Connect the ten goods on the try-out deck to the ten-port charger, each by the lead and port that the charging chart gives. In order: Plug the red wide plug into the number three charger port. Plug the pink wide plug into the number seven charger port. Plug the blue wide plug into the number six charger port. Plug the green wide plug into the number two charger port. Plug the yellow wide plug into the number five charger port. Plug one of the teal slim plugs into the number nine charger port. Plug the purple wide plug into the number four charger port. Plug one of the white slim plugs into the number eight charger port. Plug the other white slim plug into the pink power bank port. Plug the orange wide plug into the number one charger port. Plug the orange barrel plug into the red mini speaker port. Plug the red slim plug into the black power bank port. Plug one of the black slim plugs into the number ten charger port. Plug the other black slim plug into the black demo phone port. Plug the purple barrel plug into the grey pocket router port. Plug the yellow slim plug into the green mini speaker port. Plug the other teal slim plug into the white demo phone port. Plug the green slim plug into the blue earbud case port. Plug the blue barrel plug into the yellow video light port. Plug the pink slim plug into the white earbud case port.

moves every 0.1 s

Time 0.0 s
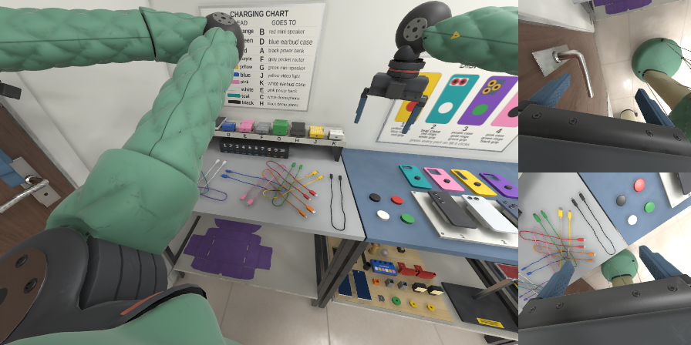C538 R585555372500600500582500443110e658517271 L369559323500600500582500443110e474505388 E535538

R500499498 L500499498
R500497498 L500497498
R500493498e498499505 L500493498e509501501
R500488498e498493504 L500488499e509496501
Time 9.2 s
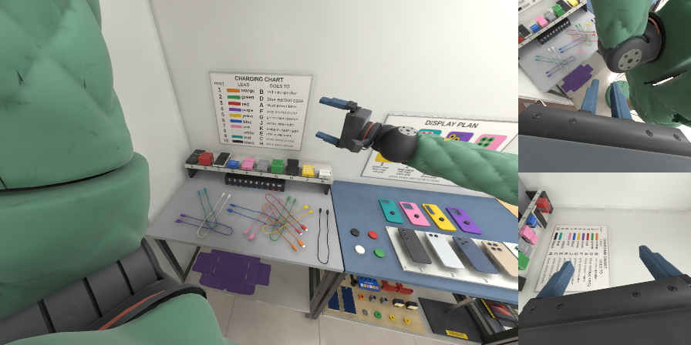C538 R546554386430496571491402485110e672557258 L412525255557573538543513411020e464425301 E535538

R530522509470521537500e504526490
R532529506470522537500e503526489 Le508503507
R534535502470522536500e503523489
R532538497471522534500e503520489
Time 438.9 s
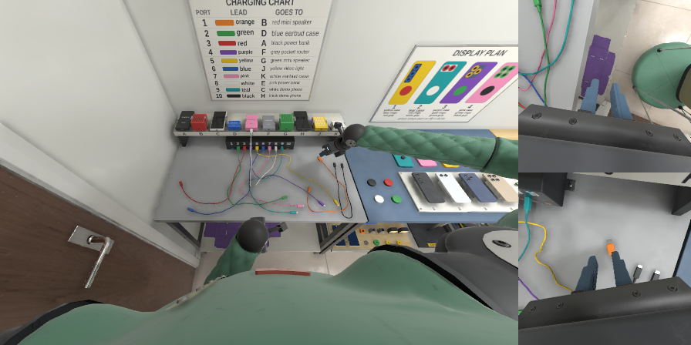C554 R579673401479590538591504542025e678576302 L502679304513594530506530405021e424681198 E491554

R508515499508499497500
R502504499
hold
hold
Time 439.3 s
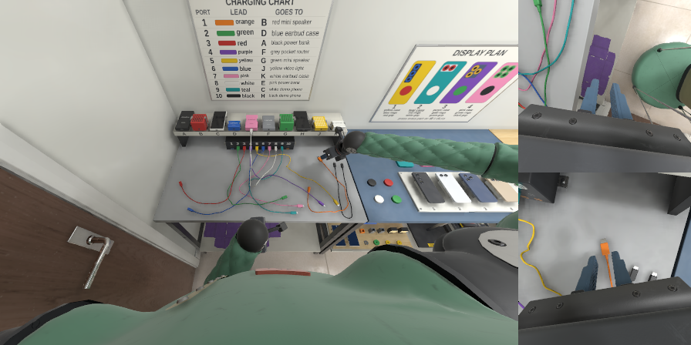C555 R581675400480589542591501542025e678577300 L502679304513594530506530405021e424681198 E491554

hold
hold
R497506504501501499500
R496515508
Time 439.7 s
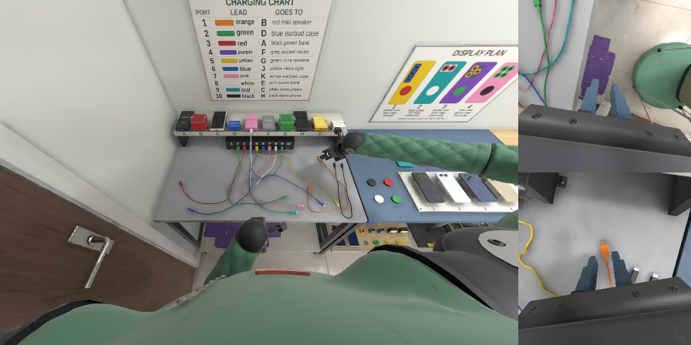C554 R580678402481588543591500542025e678578301 L502679304513594530506530405021e424681198 E491554

R496518507501501500500
R498516504
R499513500500501500500
R499509499
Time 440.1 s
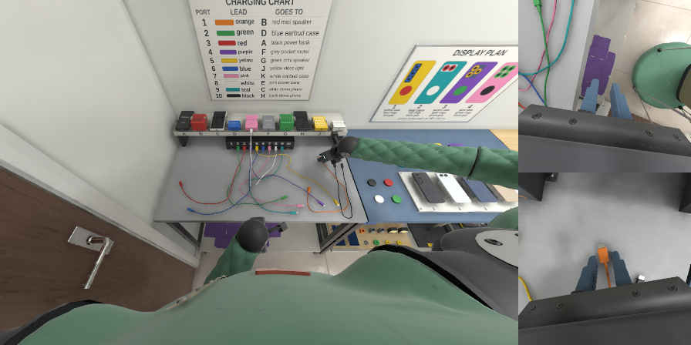C555 R580685403481588543591500541025e675582303 L502679304513594530506530405021e424681198 E491554

hold
R499500499
hold
R499499499500500500475
Re499497504
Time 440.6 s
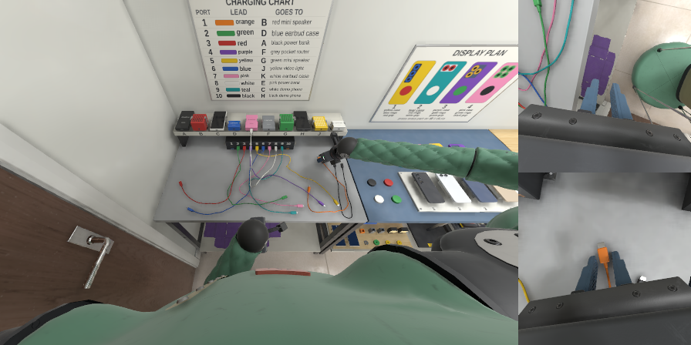C555 R580686403481588543591500541022e675583304 L502679304513594530506530405021e424681198 E491554

hold
hold
hold
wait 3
R500480498
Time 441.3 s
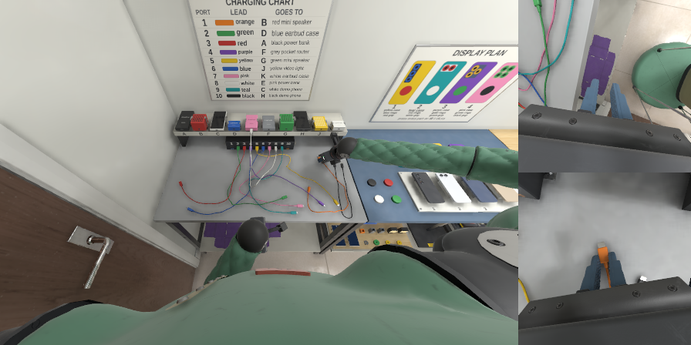C555 R580686403481588543591500541015e675582304 L502679304513594530506530405021e424681198 E491554

R501461496
R503448490498501499500
R506447482496503498500
R510448475494503497500
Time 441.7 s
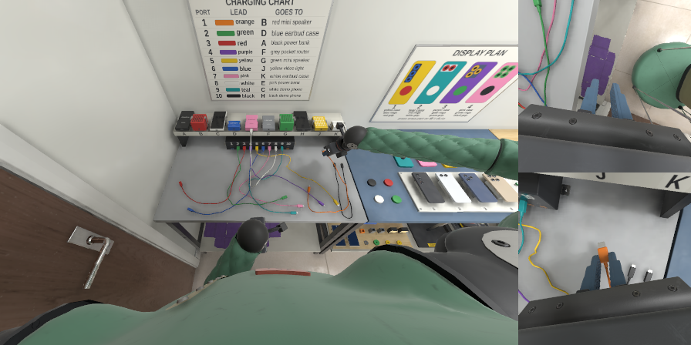C555 R581667400483589541592499539015e679574299 L502679304513594530506530405021e424681198 E491554

R512449470492504497500
R511450468491505497500
R509452467491505497500
R506451467490505497500
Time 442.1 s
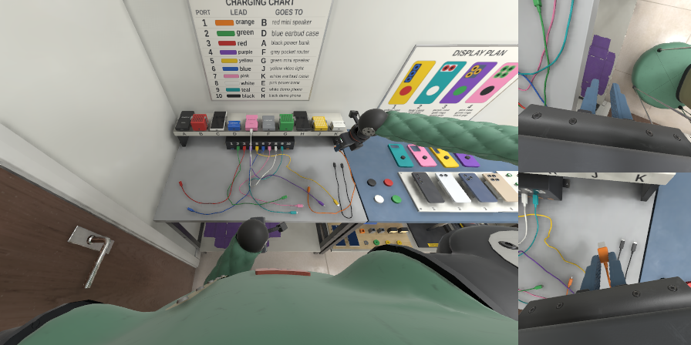C554 R586646387489594532595500533015e685563291 L502679304513594530506530405021e424681198 E491554

R503450467490505497500
R500449467489505497500
R497451467489505497500
R496449468490505497500
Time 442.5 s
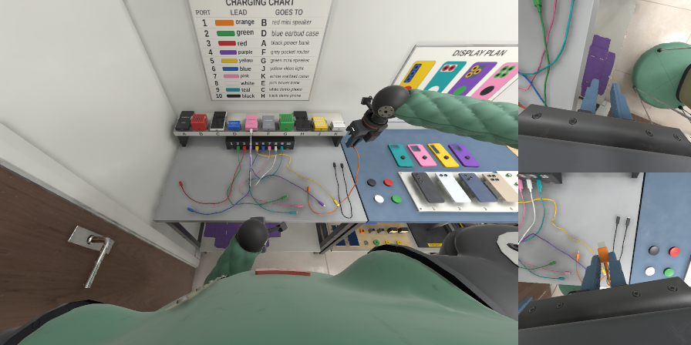C554 R587626373495598518597500526015e687556286 L502679304513594530506530405021e424681198 E491554

R494448469491505497500
R491448471491504498500
R487447475492504499500
R482446479494503499500
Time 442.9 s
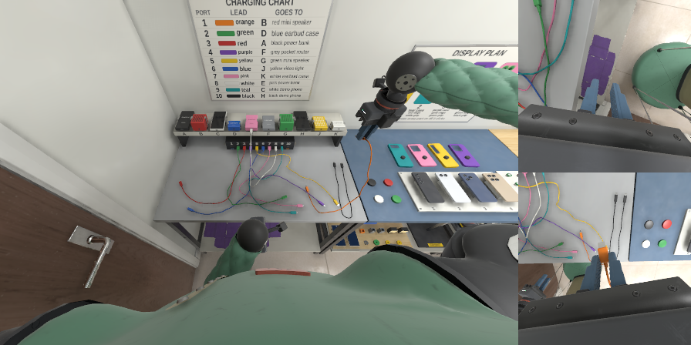C554 R584604362499600507598500519015e687553286 L502679304513594530506530405021e424681199 E491554

R478446483e493498522
R474446487e490498528
R471447491499500500500e487499535
R470449495
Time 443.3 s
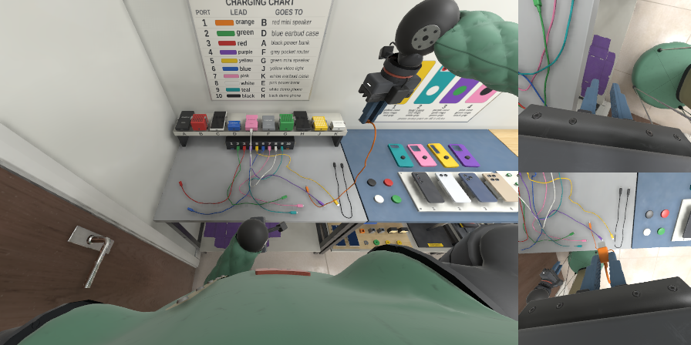C554 R574582356500600504598500518015e683553298 L502679304513594530506530405021e424681199 E491554

R469448498
R469447500
R469447502
R471448505
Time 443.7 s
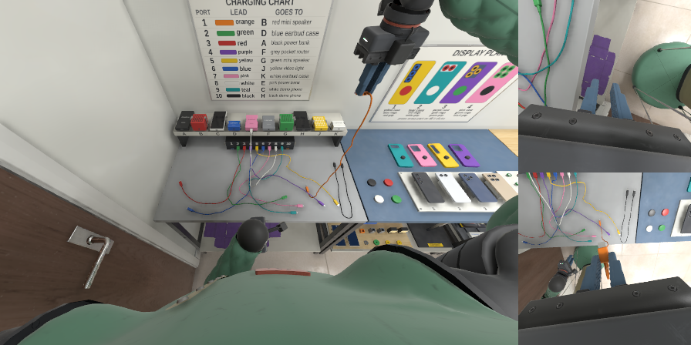C555 R562560356500600504598500518015e672551318 L502679304513594530506530405021e424681198 E491554

R472449507e470484543 Le503501503
R473449510e469477539
R475452511e473469530
R480461509e482470518
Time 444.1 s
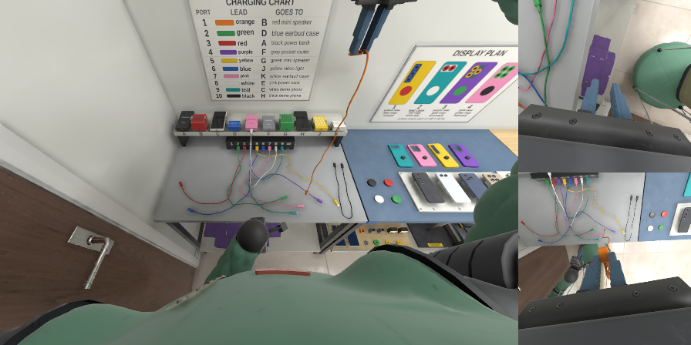C555 R551539360500600503598499518015e659541334 L502679304513594530506530405021e424681198 E491554

R486471505e488477510
R492483502e494488505
hold
hold
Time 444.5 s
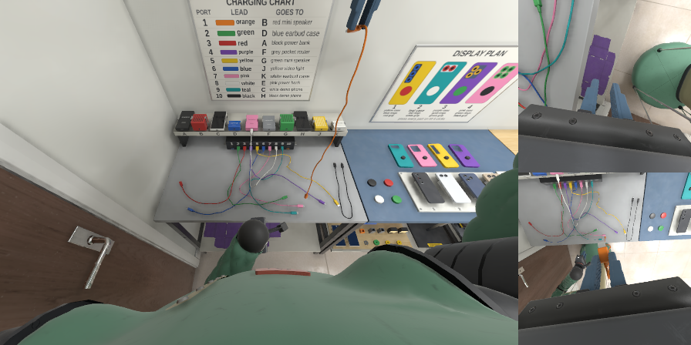C555 R548532362500600504598500518015e656534337 L503679304513594530506530405021e425681198 E491554

hold
hold
hold
hold
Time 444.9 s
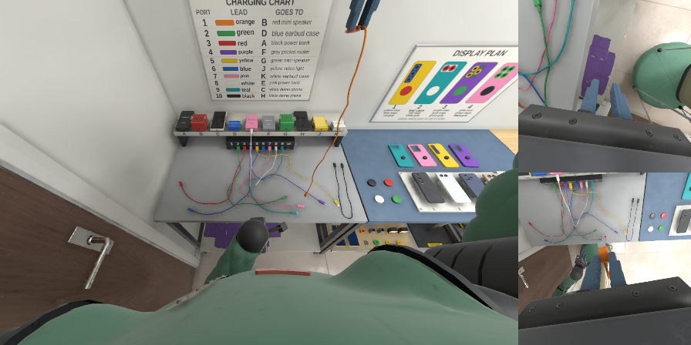C555 R548532363500600504598500518015e656534337 L502679304513594530506530405021e424681198 E491554

hold
hold
hold
hold
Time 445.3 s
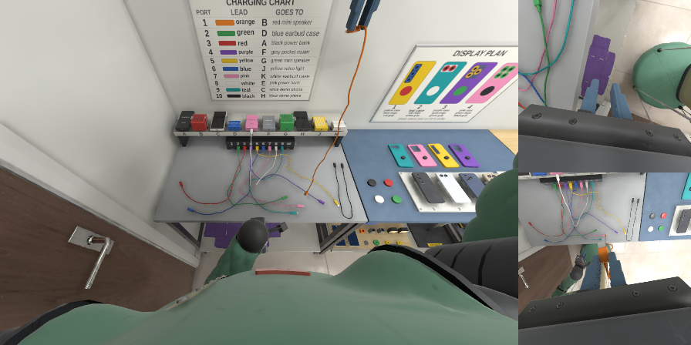C555 R548532362500600504598500518015e656534337 L502679304513594530506530405021e424681198 E491554

hold
hold
hold
hold
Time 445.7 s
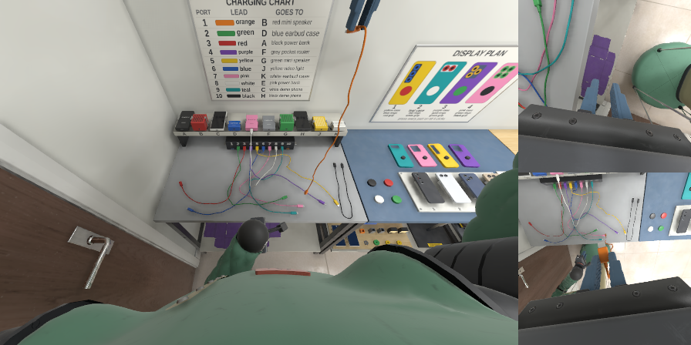C555 R548532363500600504598500518015e656534337 L502679304513594530506530405021e424681198 E491554

hold
hold
hold
hold
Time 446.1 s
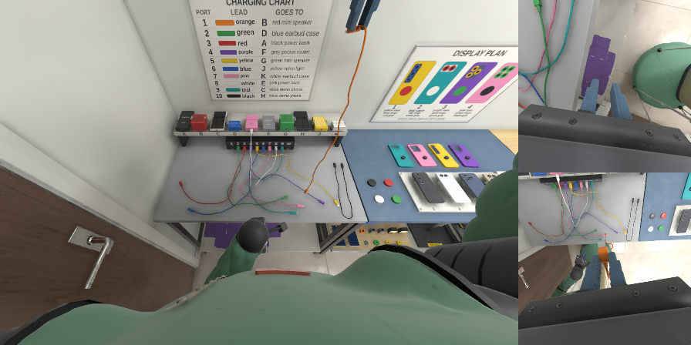C555 R548532362500600504598500518015e656534337 L502679304513594530506530405021e424681198 E491554

hold
hold
hold
hold
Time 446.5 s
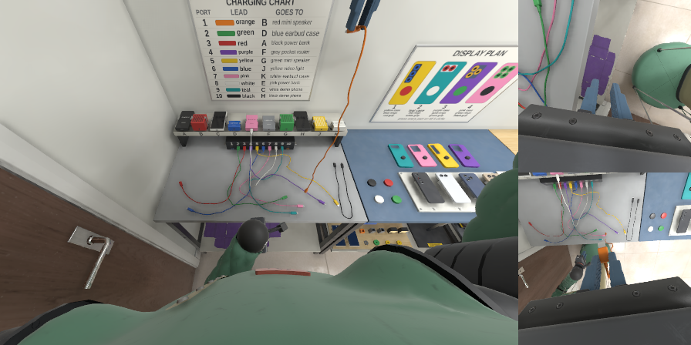C555 R548532363500600504598500518015e656534337 L502679304513594530506530405021e424681198 E491554

hold
hold
hold
hold
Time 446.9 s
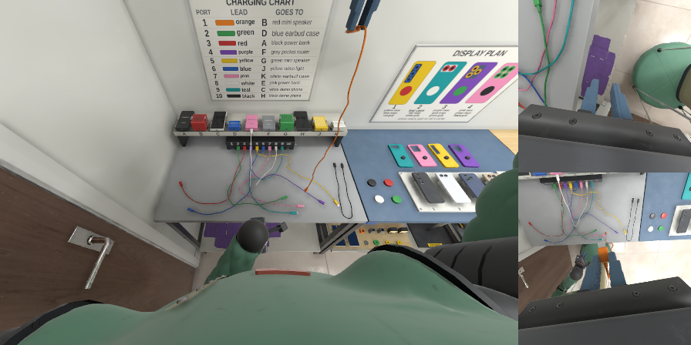C555 R548532363500600504598500518015e656534337 L502679304513594530506530405021e424681198 E491554

hold
hold
hold
hold
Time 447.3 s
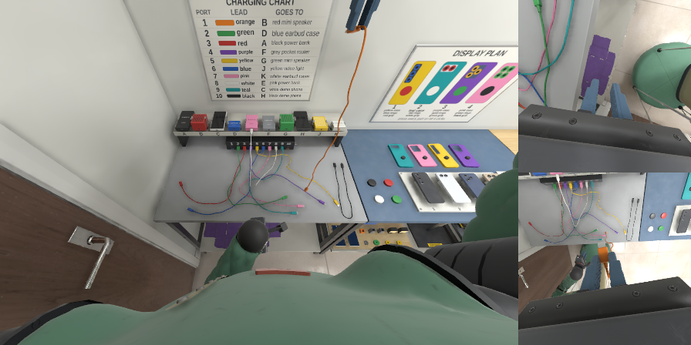C555 R548532362500600504598500518015e656534337 L502679304513594530506530405021e424681198 E491554

hold
hold
hold
hold
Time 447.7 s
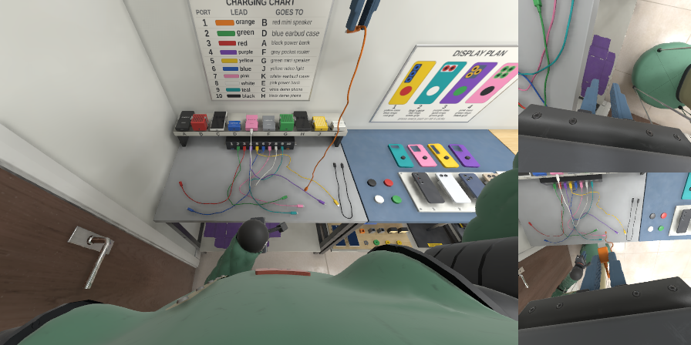C555 R548532363500600504598500518015e656534337 L502679304513594530506530405021e424681198 E491554

hold
hold
hold
hold
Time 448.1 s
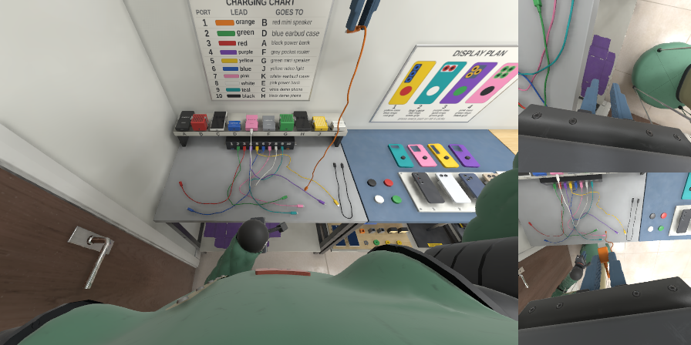C555 R548532363500600504598500518015e656534337 L502679304513594530506530405021e424681198 E491554

hold
hold
hold
hold
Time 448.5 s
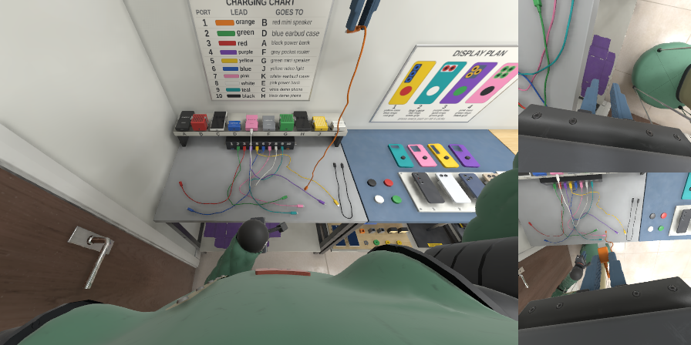C555 R548532362500600504598500518015e656534337 L502679304513594530506530405021e424681198 E491554

hold
hold
hold
hold
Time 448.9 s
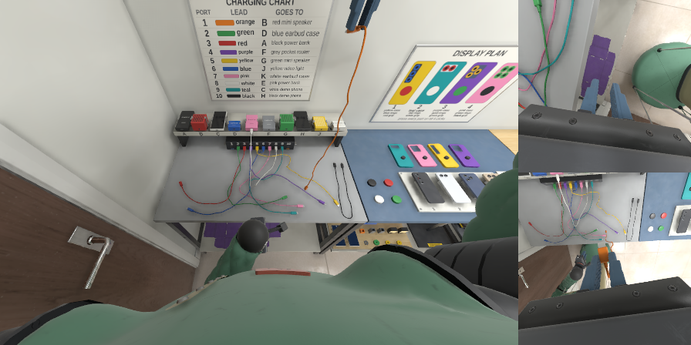C555 R548532363500600504598500518015e656534337 L502679304513594530506530405021e424681198 E491554

R494499501500489500500e499494499
R490499504500477500500e499485497
R488499505500467499500e502476493
R488499505500462500500e501472491
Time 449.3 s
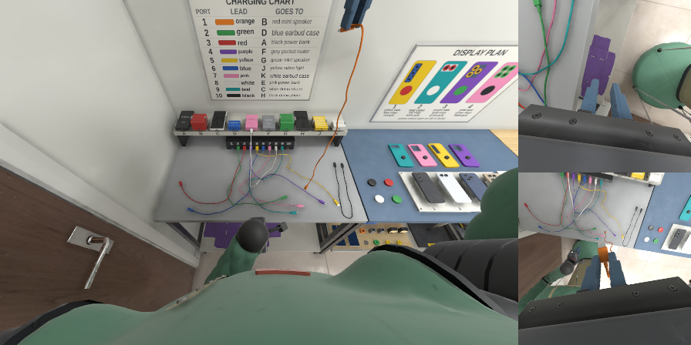C555 R545532364499600503589499546015e656527336 L502678303513594530506530405021e424681198 E491554

R488499504499460500500e500475493
R489499504499460500500e496486500
R486499506500458500500e490498510
R482499509500459499500e486497514
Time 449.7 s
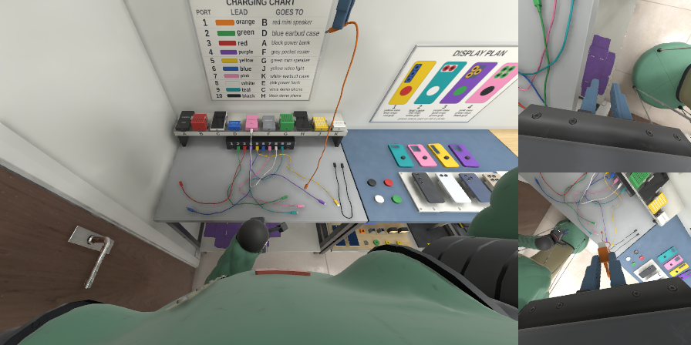C554 R540532367498600501547500588015e654520337 L503679304513594530506530405021e424681198 E491554

R479500510500460499500e485492513
R478499510501459499500e484496515
R479498509501459500500e484499515
R481499508500459499500e485494512
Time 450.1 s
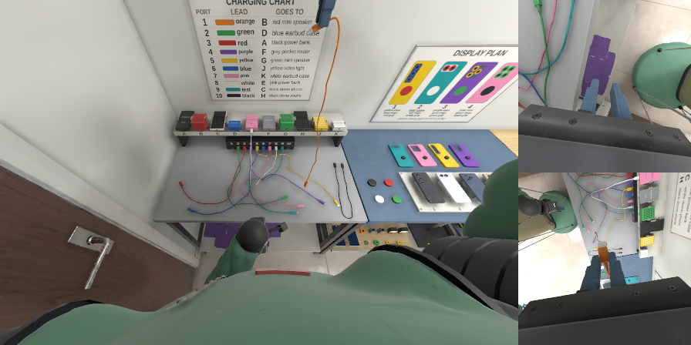C555 R531533372499600500489500599015e647517342 L503679303513594530506530405021e425681198 E491554

R481499508501459499500e485495512
R481499508501460500500e485494511
R480499509501461500500e484491510
R480499510501463499500e483495512
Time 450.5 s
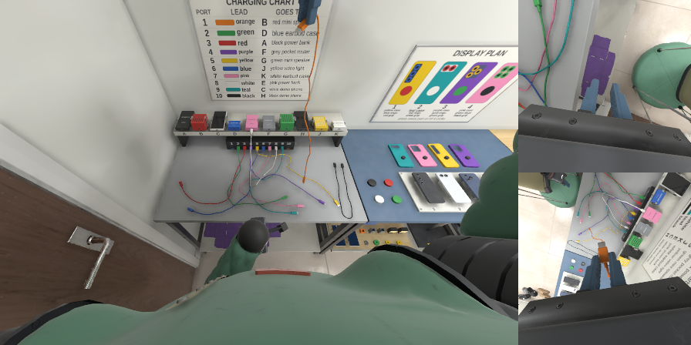C555 R524533376500600500435500576015e640513347 L503679303513594530506530405021e425681198 E491554

R480500509501469499500e482503515
R482499509500478500500e484505514
R485499507500488500500
R489499505
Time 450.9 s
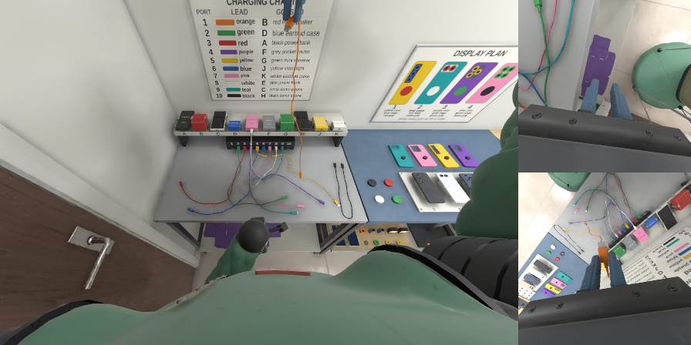C555 R517533380500600500413500550015e633513352 L503679303513594530506530405021e425681198 E491554

R489499503
R489498503
R489498504
R490499504
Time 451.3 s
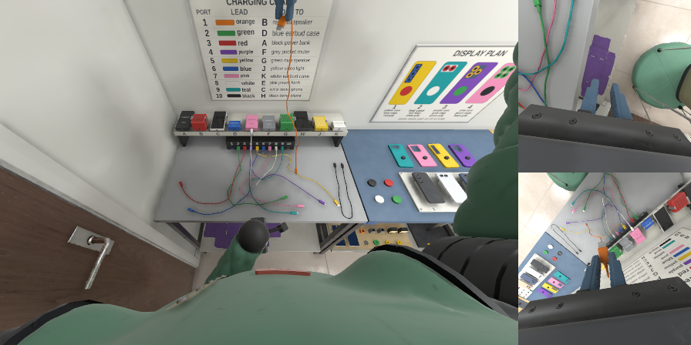C555 R513533383500600501413500550015e629512354 L503679303513594530506530405021e425681198 E491554

hold
hold
hold
R499498498
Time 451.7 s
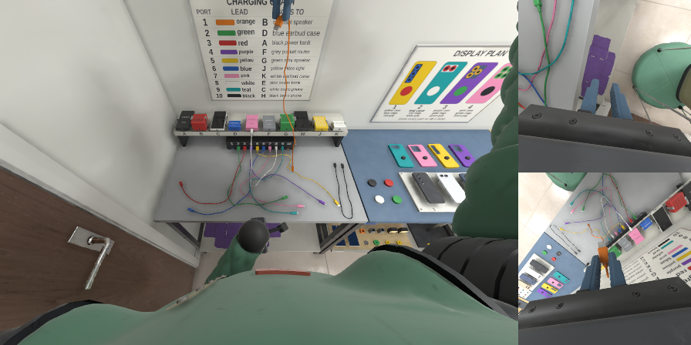C555 R511534383500600501413500550015e628512355 L503679303513594530506530405021e425681197 E491554

hold
R498498498
hold
hold
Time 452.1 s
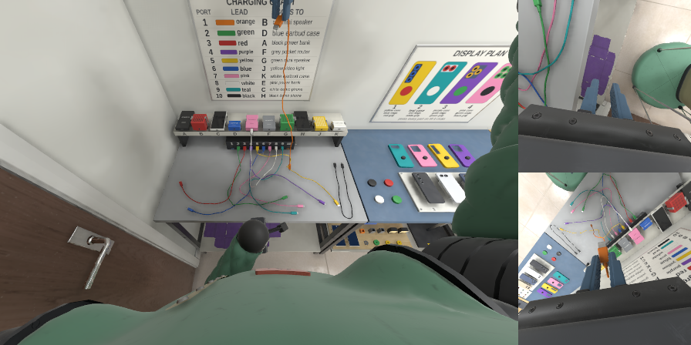C555 R511533383500600501413500550015e628512355 L503679303513594530506530405021e425681198 E491554

hold
R499498498
hold
hold
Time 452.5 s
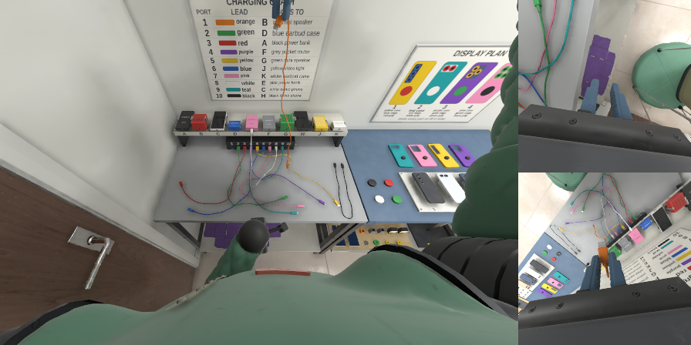C555 R511533383500600501413500550015e628512355 L503679303513594530506530405021e425681198 E491554

hold
hold
hold
hold
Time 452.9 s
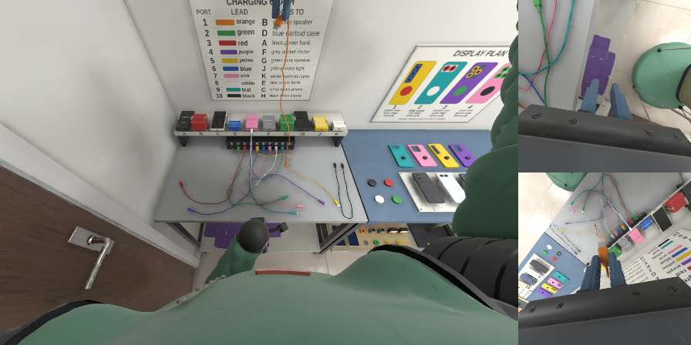C555 R511533383500600501413500550015e628512355 L503679303513594530506530405021e425681198 E491554

hold
hold
hold
hold
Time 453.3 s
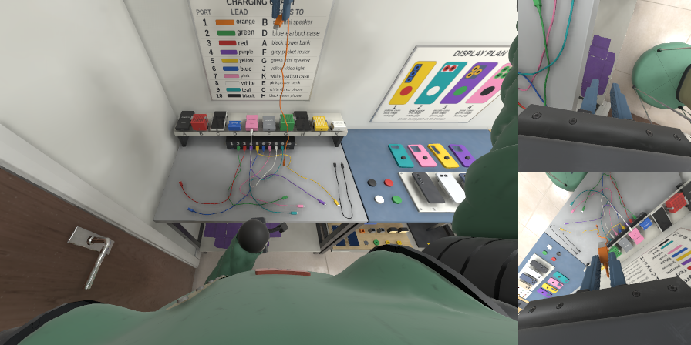C555 R511533383500600501413500550015e628512355 L503679303513594530506530405021e425681198 E491554

hold
hold
hold
hold
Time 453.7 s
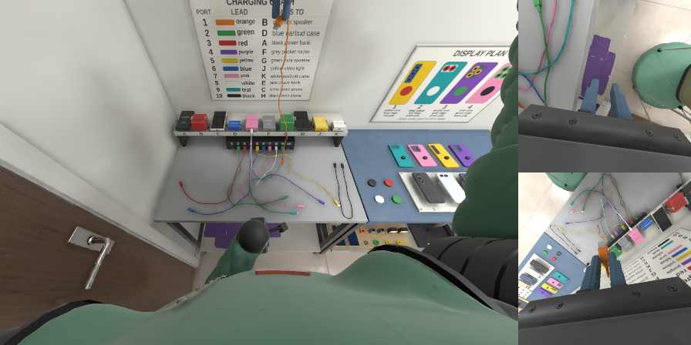C555 R511533383500600501413500550015e628512355 L503679303513594530506530405021e425681198 E491554

hold
hold
hold
hold
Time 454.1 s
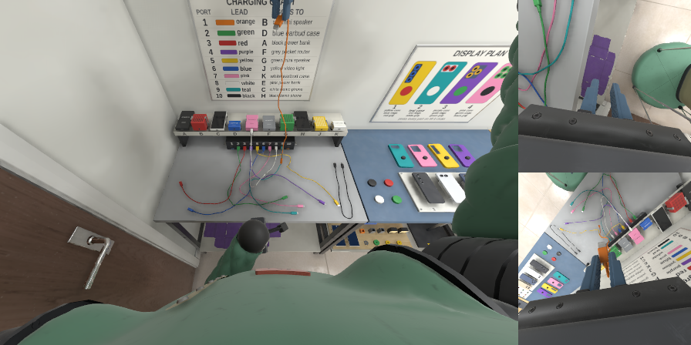C555 R511533383500600501413500550015e628512355 L503679303513594530506530405021e425681198 E491554

hold
hold
hold
hold
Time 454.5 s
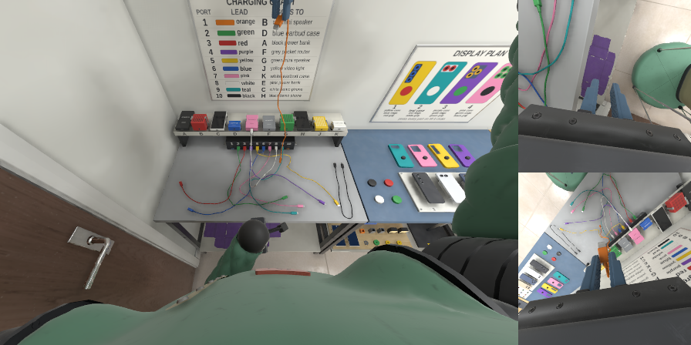C555 R511533383500600501413500550015e628512355 L503679303513594530506530405021e425681198 E491554

hold
hold
hold
hold
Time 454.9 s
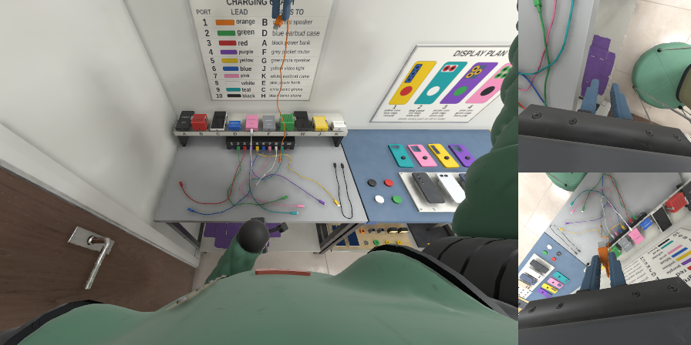C555 R511533383500600501413500550015e628512355 L503679303513594530506530405021e425681198 E491554

hold
hold
hold
hold
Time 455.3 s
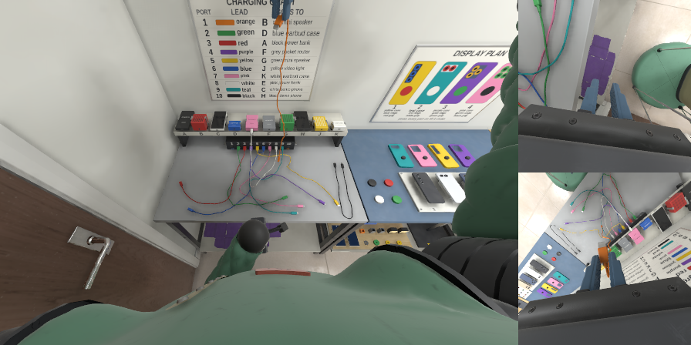C555 R511533383500600501413500550015e628512355 L503679303513594530506530405021e425681198 E491554

hold
hold
hold
hold
